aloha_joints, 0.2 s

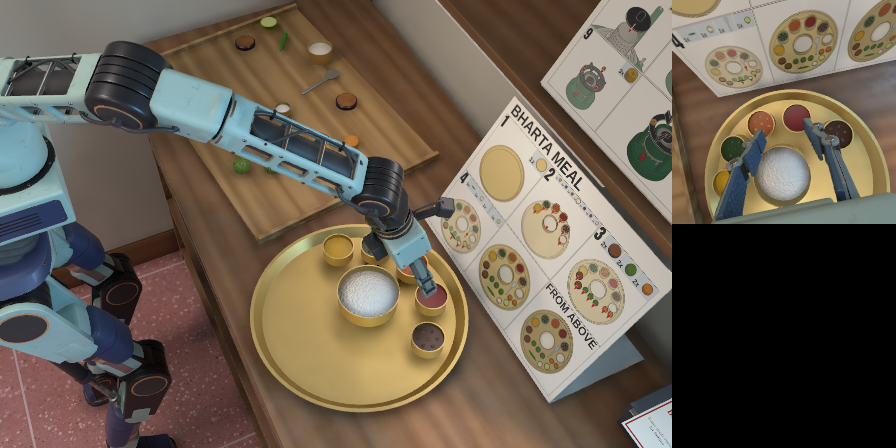R joints 53 61 24 65 -10 45 -41, 595 -410 93, 31 3 -95, 7 -100 -1, 66. Torso joints 408. Base. Camera 181 -1020 1151, 25 56 -79, 91 -41 -1
[0.931, 1.059, 0.414, 1.127, -0.177, 0.787, -0.715, 0.48, 0.408, 0.000, 0.000, 0.000]

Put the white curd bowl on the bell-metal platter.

[0.884, 0.993, 0.427, 1.271, -0.217, 0.710, -0.593, 0.48, 0.407, 0.000, 0.000, 0.000]
